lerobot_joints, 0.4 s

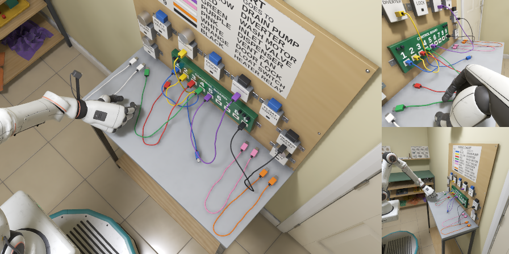R joints -31 23 122 110 -49 23, 648 168 65, 61 24 -75, 27 -96 -9, 14, tips 21 41 176, 22 91 177, 8 62 106, -14 57 94, -30 55 85. Torso joints 493. Base. Camera 362 -460 1368, 27 27 -92, 69 -72 -1
{"j1.pos": -31.1, "j2.pos": 22.9, "j3.pos": 121.9, "j4.pos": 109.9, "j5.pos": -48.7, "j6.pos": 23.1, "grip.pos": 10, "thumb_x.pos": 21.5, "thumb_y.pos": 40.9, "thumb_z.pos": 176.3, "index_x.pos": 22.0, "index_y.pos": 90.7, "index_z.pos": 177.4, "middle_x.pos": 8.4, "middle_y.pos": 61.9, "middle_z.pos": 105.9, "ring_x.pos": -14.4, "ring_y.pos": 57.2, "ring_z.pos": 94.0, "little_x.pos": -30.1, "little_y.pos": 55.2, "little_z.pos": 84.7, "t1.pos": 492.9, "forward.pos": 0.0, "left.pos": 0.0, "turn_left.pos": 0.0}

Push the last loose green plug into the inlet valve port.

{"j1.pos": -28.2, "j2.pos": 30.8, "j3.pos": 113.4, "j4.pos": 97.0, "j5.pos": -45.6, "j6.pos": 26.2, "grip.pos": 11, "thumb_x.pos": 21.5, "thumb_y.pos": 41.0, "thumb_z.pos": 176.3, "index_x.pos": 21.7, "index_y.pos": 92.1, "index_z.pos": 177.5, "middle_x.pos": 8.2, "middle_y.pos": 61.7, "middle_z.pos": 105.7, "ring_x.pos": -14.5, "ring_y.pos": 57.2, "ring_z.pos": 94.0, "little_x.pos": -30.4, "little_y.pos": 55.3, "little_z.pos": 84.7, "t1.pos": 492.9, "forward.pos": 0.1, "left.pos": 0.0, "turn_left.pos": 0.0}
